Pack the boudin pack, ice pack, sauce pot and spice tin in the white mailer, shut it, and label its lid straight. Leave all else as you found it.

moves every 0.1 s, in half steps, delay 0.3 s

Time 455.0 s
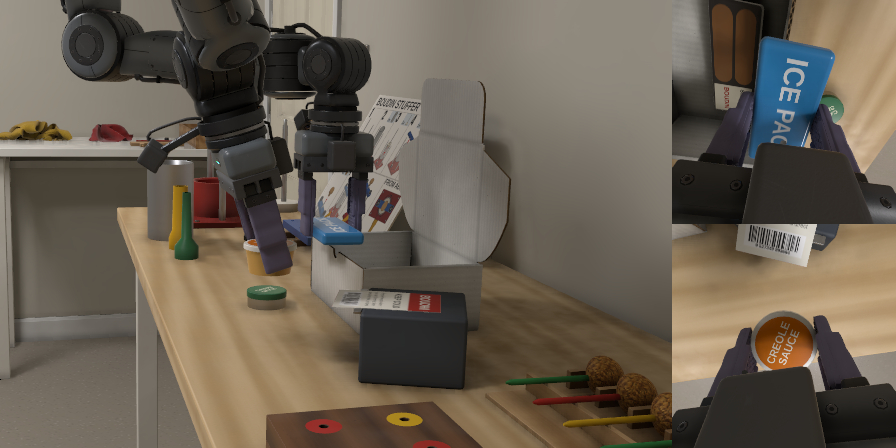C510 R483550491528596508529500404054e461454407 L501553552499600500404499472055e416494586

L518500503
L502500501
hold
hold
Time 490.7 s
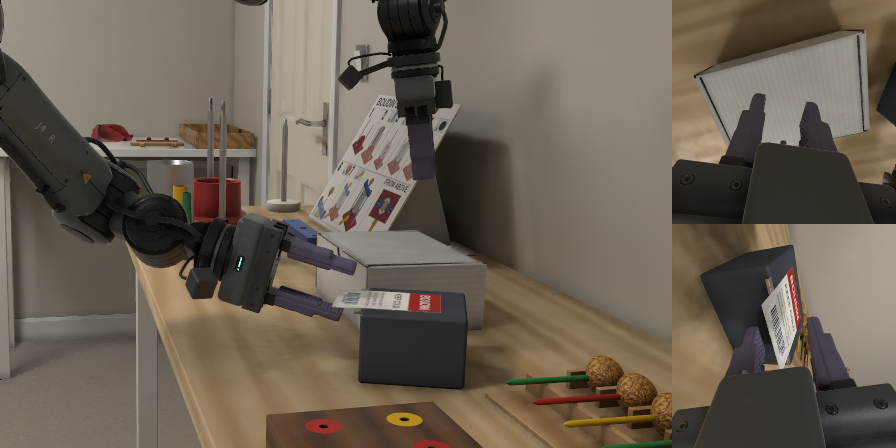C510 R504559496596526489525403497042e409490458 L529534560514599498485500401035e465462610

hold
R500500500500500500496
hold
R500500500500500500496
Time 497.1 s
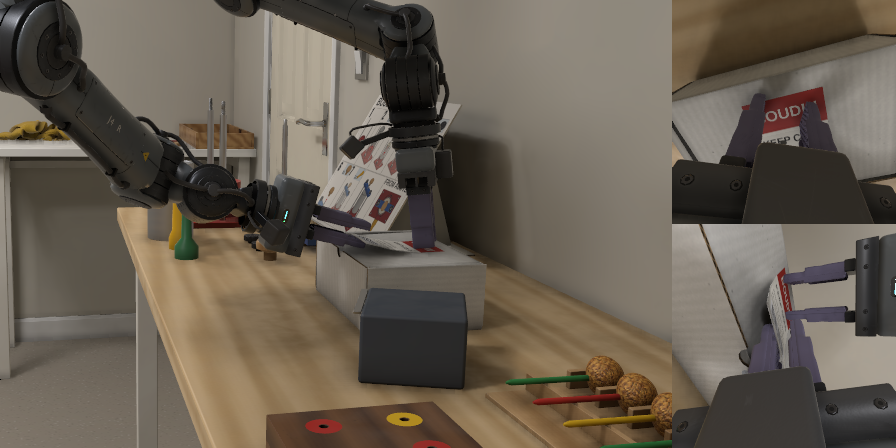C510 R509553554593526527525403507013e421495477 L530557561514599498485500401035e463466605

R470472429500500500540 L488484499
R474468424500500500540 L470484489
R476468424501500498540 L454496485
R479474436501500498540 L463514490
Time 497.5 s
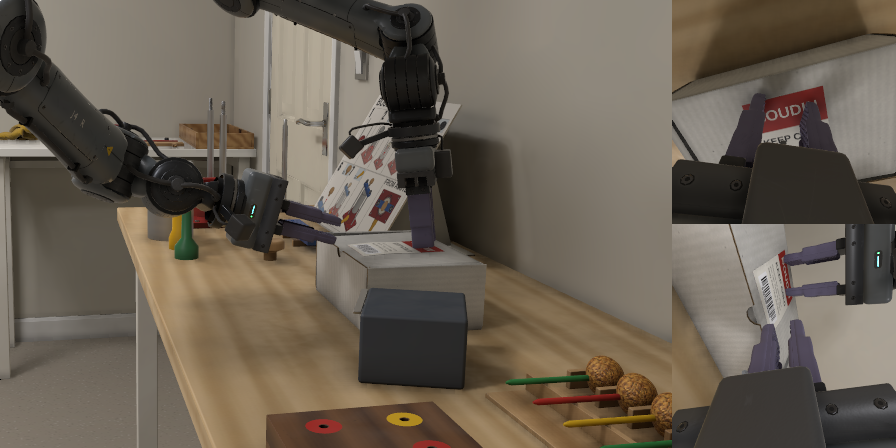C510 R499550546593526527525403507013e415493466 L530557561514599498485500401035e462467606

R485480450500500500540 L484526498
R495488474500502500529 L498518499
L498506499
L496494499
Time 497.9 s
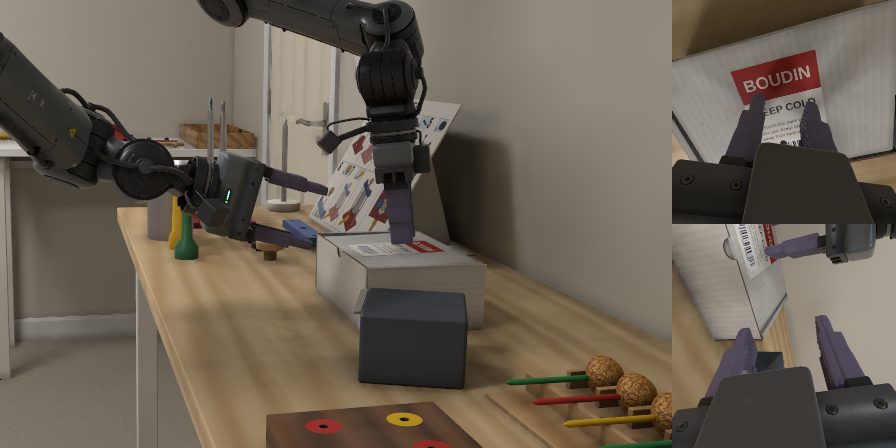C510 R493543528593526527525403507072e410487446 L522557558514599498485500401035e458470609

L488482497
L467484491e489506518
L452498486
L462514489
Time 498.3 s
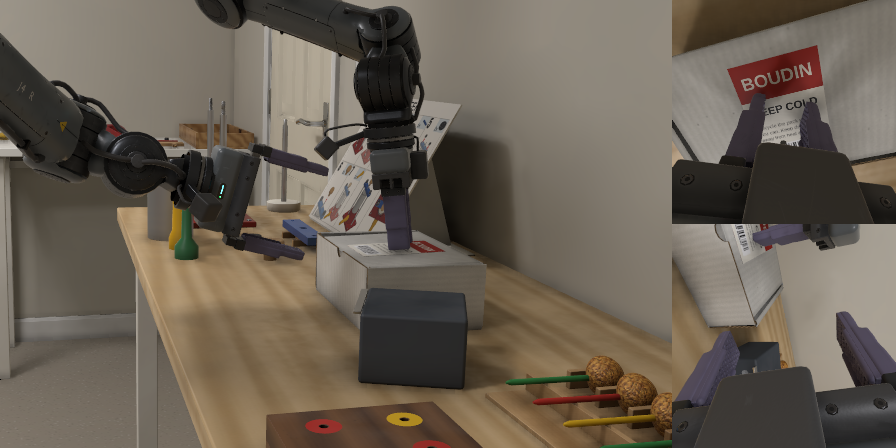C510 R493542526593526526525403507094e410487446 L521556558514599498485500401035e457471610

L483524495
R500500500 L496518499
hold
hold
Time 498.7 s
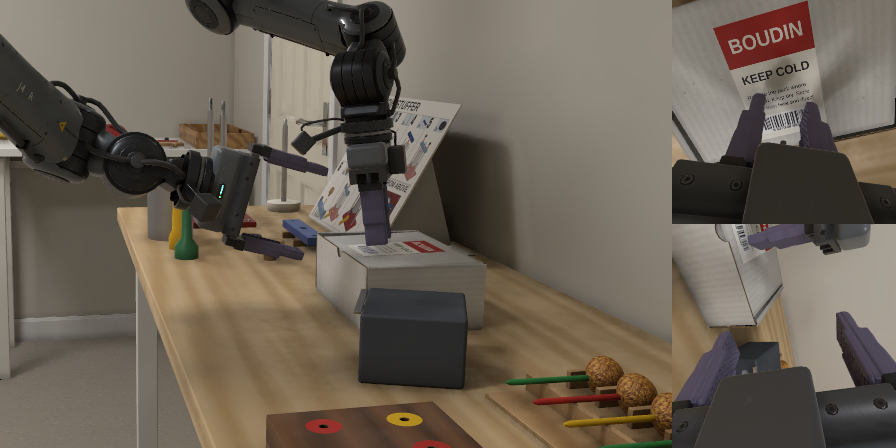C510 R492542526593526526525403507094e410487446 L514556556514599498485500401035e454473612

hold
L499482502
L497456503499502498540
L490436514496506493540
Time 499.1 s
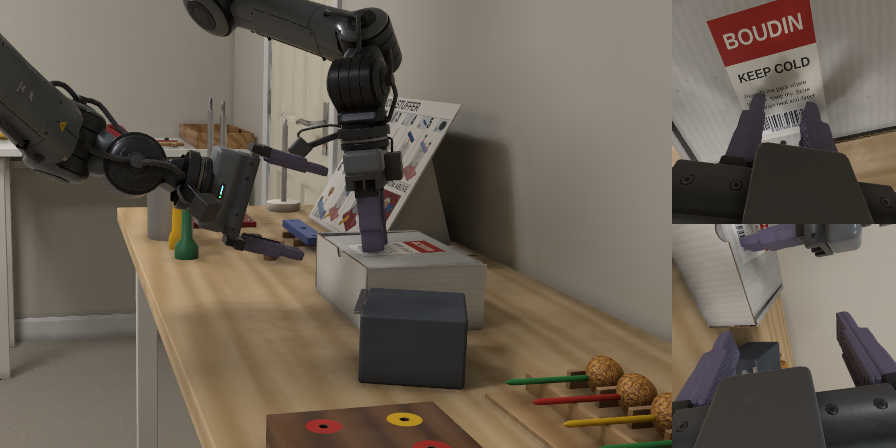C510 R493542526593526526525403507094e410487446 L513558556514599499485501401035e454473612

L477428523496512486540
L465430534497516482540
L461434535495518480540
L466444532495516482540
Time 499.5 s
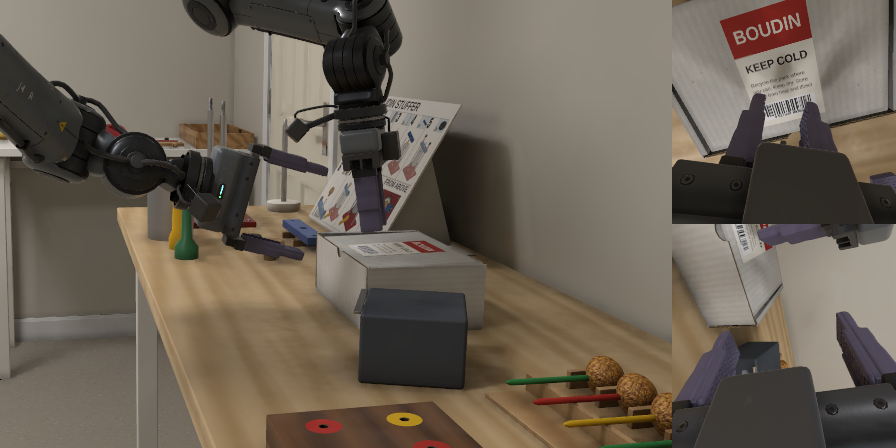C510 R493542526593526526525403507094e410487446 L511547558518598496481499402035e451473620

L473458523496512486533
L484476512498508493500
hold
hold
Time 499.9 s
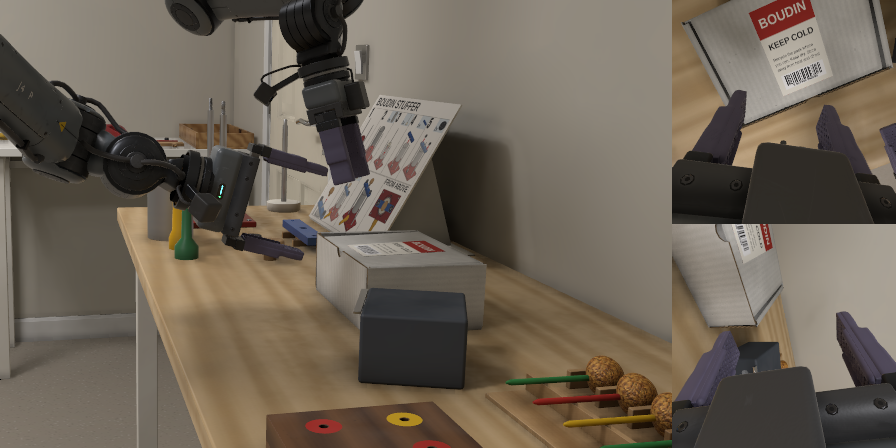C510 R492542526593526527525403507094e410487446 L504535564530595491471500404075e443473633

hold
hold
hold
hold
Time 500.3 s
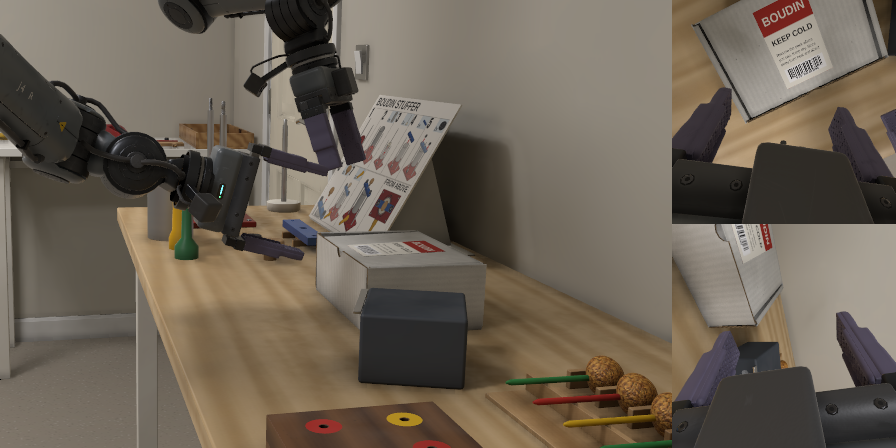C510 R492542526593526526525403507094e410487446 L502532566532594489467500406094e440472636

hold
hold
hold
hold
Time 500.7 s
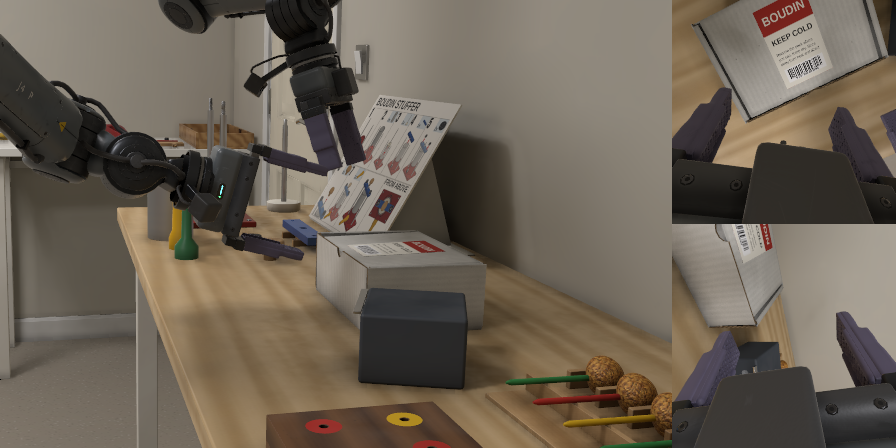C510 R492542526593526526525403507094e410487446 L502532566532594489467500405094e440472636

hold
hold
hold
hold
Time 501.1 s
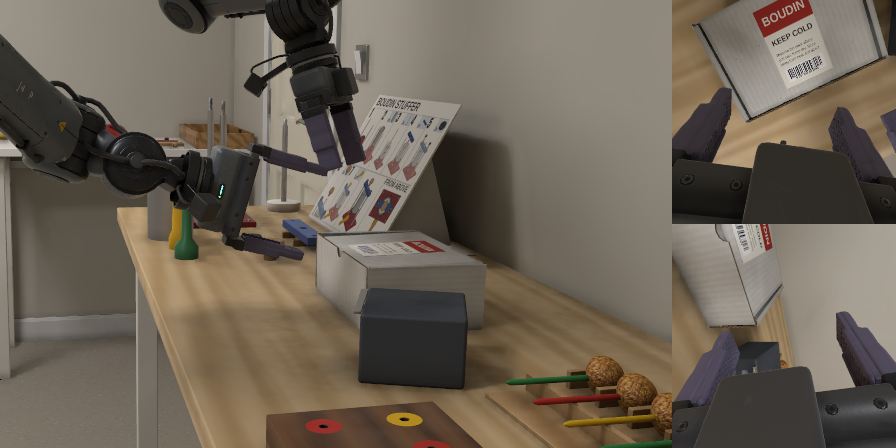C510 R492542526593526526525403507094e410487446 L502532566532594489467500405094e440472636

done
